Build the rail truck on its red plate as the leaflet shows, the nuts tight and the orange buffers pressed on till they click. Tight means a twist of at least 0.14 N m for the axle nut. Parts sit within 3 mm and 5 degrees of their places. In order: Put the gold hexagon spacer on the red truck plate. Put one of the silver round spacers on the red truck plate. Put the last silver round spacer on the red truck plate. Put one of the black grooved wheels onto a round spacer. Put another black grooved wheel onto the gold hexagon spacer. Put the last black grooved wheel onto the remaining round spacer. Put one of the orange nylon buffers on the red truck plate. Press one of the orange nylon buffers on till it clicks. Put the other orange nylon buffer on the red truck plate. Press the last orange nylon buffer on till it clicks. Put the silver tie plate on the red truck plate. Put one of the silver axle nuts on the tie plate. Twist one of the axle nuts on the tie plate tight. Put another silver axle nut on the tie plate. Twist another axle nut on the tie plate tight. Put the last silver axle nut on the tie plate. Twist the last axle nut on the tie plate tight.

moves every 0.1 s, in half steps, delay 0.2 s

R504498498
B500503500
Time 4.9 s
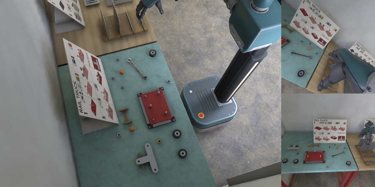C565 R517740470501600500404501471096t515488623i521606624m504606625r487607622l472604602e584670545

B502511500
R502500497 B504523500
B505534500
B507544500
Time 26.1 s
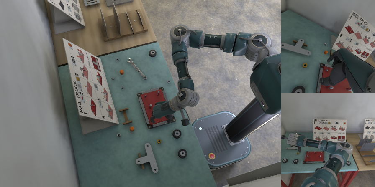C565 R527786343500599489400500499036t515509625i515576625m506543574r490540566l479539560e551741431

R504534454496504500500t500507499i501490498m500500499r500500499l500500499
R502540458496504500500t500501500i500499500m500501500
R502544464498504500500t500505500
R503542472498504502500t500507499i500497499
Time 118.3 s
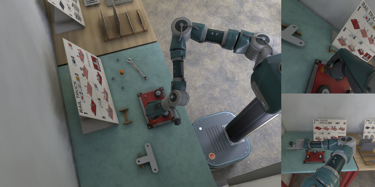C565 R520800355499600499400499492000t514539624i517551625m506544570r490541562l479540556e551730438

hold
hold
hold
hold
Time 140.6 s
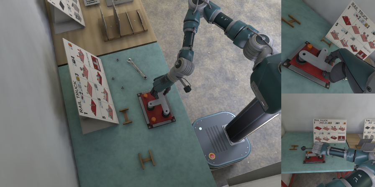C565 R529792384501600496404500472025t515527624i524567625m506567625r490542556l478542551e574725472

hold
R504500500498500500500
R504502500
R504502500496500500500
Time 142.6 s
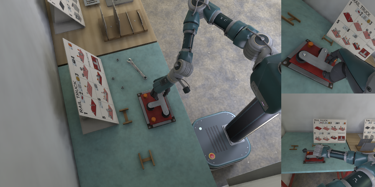C565 R530798385501600494404499473025t515527624i523567625m506567625r490542556l478542551e575728472

R502506498
hold
R502498498
hold
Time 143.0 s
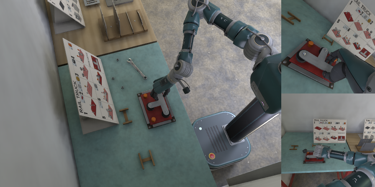C565 R530799385501600494404499473025t515527624i523566625m506567625r490542556l478542551e575728472

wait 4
R504500500t501517495i499491497m499492497
R504502500t500506499i500497499m500497499
Rt500499500i500501500m500501500
R504498500t500499500i500501500
R504482498t500498500i500502500m500502500
R502464498502500500500t500498500i500502500m500502500
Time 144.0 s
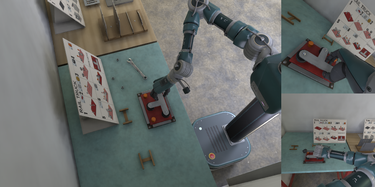C565 R530799385501600494404499473028t515526624i524568625m506568625r490542556l478542551e575728472

R502450498508500502500t500494500i500505500m500505500r500499501l500499501
R504452496512500501500t500494500i500506500m500506500r500497503
R504470496510498502500t500495500m500504500r500498506l500499504
hold
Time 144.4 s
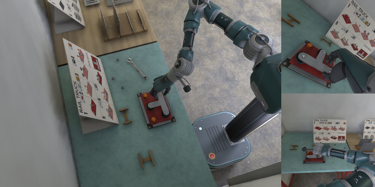C565 R530791385501600497404500473036t515522624i524572626m506572625r490542557l478541551e574725472

R502498500l501499506
Rr500500502
Rr500500502l500500501
Rt500497501i499504501m500496498
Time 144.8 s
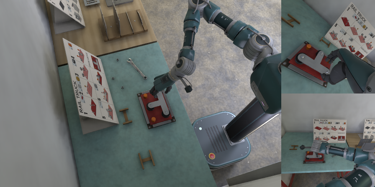C565 R530789385500600500404500472042t515519624i524575625m506575625r490540562l478540557e574725471

Rt500488502i497514502m499483488r500500502
Rt500477500i495524500m499470468l501500500
Rt500475498i494521498m500475459r500500502l501500501
Rt500481497i494516496m501487465l500500502
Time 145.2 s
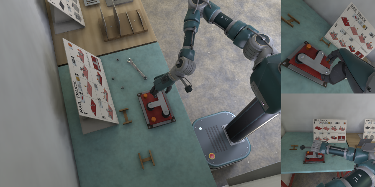C565 R530789385500600500404500472049t515511626i522585627m506563617r490540564l478540557e574725471

Rm501498485l500500502
Rm500499494
Rm500500496
Rl501499501
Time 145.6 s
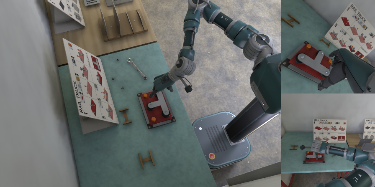C565 R530789385500600500404500472071t515488623i515605624m506543578r490540566l478540559e574725471

hold
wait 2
R502496498t500501500i500497501
R500486498t500506502i500488502
R496476500500502500500t500511501i500483498
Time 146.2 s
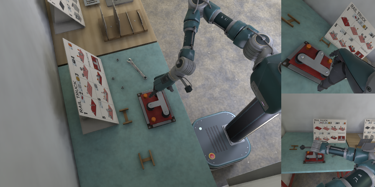C565 R530789385500600500404501472072t515488623i515606623m506543574r490540566l479539560e574725471

R482474507500508500500t500514501i500485496
R467478514500514500500t500512498i500489488
R455490518500516500500t500509493i501489485
R451504518500516500500t500510486i501490488
